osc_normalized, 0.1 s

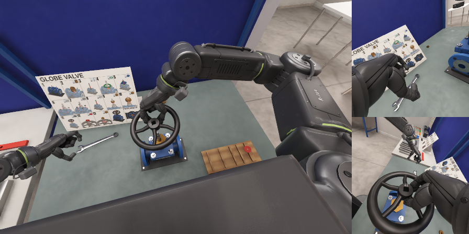R 335 3 308, -34 1 -94, 24 97 -8, 22, tips 10 22 104, 15 60 106, 5 54 105, -9 36 47, -19 35 42. L 360 303 190, 0 -40 -92, -93 33 -14, 25, tips 13 -13 90, 13 -66 91, 6 -36 62, -8 -33 56, -18 -33 50. Base. Head -13 58. Camera 121 -14 667, 51 -12 -85, -23 -97 0

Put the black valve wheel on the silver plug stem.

[-0.001, -0.001, -0.040, 0.000, 0.000, 0.000, 0.81, 0.000, 0.000, 0.000, 0.000, 0.000, 0.000, 0.000, 0.000, 0.000, 0.000, 0.000, 0.000, 0.000, 0.000, 0.000, 0.000, 0.000, 0.000, 0.000, 0.000, 0.000, 0.36, 0.000, 0.000, 0.000, 0.000, 0.000, 0.000, 0.000, 0.000, 0.000, 0.000, 0.000, 0.000, 0.000, 0.000, 0.000, 0.000, 0.000, 0.000, 0.000, 0.000]
